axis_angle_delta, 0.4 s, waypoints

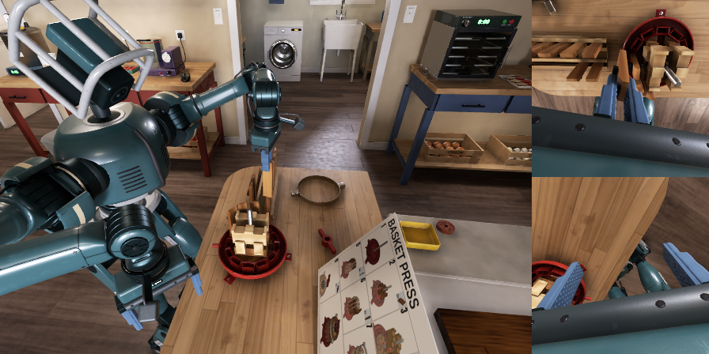R 385 -272 1003, 1 1 -100, -57 -82 -1, 106. L 420 147 1062, -1 0 -100, 6 -100 0, 11. Base. Camera 665 -440 1504, -31 73 -61, 93 38 -2

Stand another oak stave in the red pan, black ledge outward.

right position: 0.0 -0.1 -0.1; rotation: 0.15 0.50 -0.85 0.5
left position: 1.2 -3.0 -7.6; rotation: 0.01 -0.01 -1.00 17.2; gripper: 0.0
base: -0.1 0.0 0.0
